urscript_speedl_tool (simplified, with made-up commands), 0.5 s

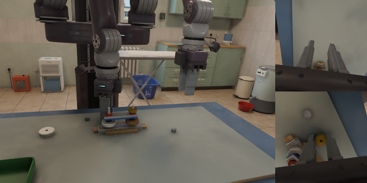R -82 276 542, -1 100 1, 9 -1 100, 25. L 164 187 563, 0 100 0, 25 0 -97, 33. Base. Camera 308, 2 34 94, 100 -6 0

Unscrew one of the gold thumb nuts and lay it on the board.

right: speedl(in_tool([0.000, 0.001, 0.012, 0.00, 0.00, 0.03]), a=5)
right: rq_move(201)
left: speedl(in_tool([0.000, 0.000, 0.000, 0.00, 0.00, 0.00]), a=5)
left: rq_move(166)
set_base([0.000, 0.000, 0.000])
